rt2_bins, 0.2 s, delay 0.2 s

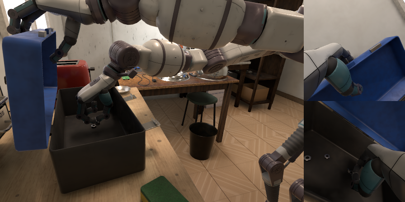R 1080 -45 40, 1 0 -100, 99 13 1, 0, tips 24 47 133, 28 66 135, 9 55 81. L 1189 -1 303, 60 -12 -79, -78 14 -61, 64, tips 22 -16 153, 30 -101 154, 6 -100 155. Camera 1040 543 361, -25 -89 -39, -96 26 1

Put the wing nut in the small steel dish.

0 126 104 152 128 128 128 255 128 128 128 128 128 128 128 128 128 128 128 128 128 128 128 117 128 128 128 128 128 128 128 128 128
